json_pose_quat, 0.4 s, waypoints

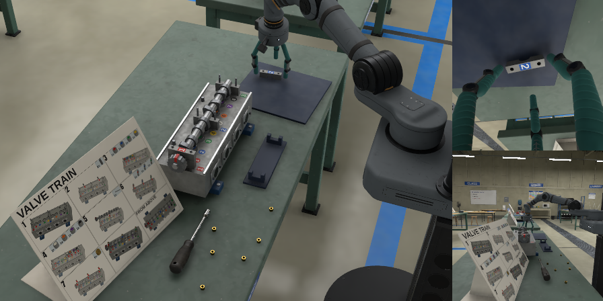R 582 -441 32, 1 -15 -99, 80 59 -8, 104. Base. Camera 58 1404 1320, 27 -70 -66, -93 -36 1
{"arm": {"position": [0.582, -0.441, 0.032], "rotation": [0.040, 0.448, 0.891, -0.065], "gripper": 0.104}, "base": [0.000, 0.000, 0.000]}

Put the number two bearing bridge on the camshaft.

{"arm": {"gripper": 0.080}}
